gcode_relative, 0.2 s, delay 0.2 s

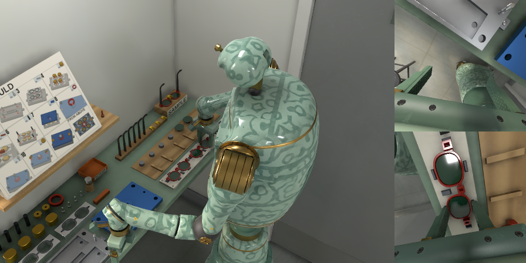R 264 -417 850, 0 -1 -100, 94 -34 0, 47. L 387 263 910, 0 0 -100, 0 -100 0, 110. Base. Camera -93 1138 2321, 18 -73 -66, -97 -26 1

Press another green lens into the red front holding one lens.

T1 G91 G1 X0.0 Y0.5 Z1.3 A0.1 B0.1 C-0.1 S10.0
